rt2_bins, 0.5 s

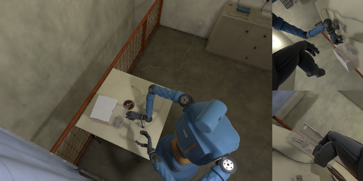R 489 -458 791, 60 -44 -67, 53 -40 75, 0, tips 29 41 82, 23 47 124, 6 44 75, -13 40 67. L 482 -167 1005, 64 -76 -14, 76 64 0, 63, tips 17 -7 123, 27 -86 125, 6 -87 124, -16 -86 121. Camera 690 181 2377, -21 -48 -85, -93 37 3

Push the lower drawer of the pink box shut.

0 162 103 129 128 128 128 255 127 128 128 128 128 128 128 128 128 128 128 128 128 128 128 128 128 128 88 128 128 128 128 128 128 128 128 128 128 128 128
